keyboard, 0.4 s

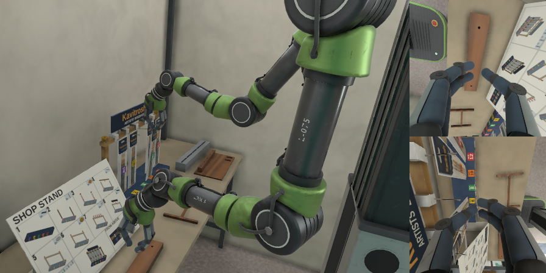R -167 458 1256, 2 99 15, 97 2 -24, 0, tips 0 -8 145, 12 7 146, -12 7 147. L -141 631 732, -10 99 3, -98 -10 20, 13, tips 0 16 145, 12 -14 147, -12 -14 147. Base. Camera 794, 4 36 93, 99 -10 0

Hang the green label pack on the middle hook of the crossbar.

R> a2 w1
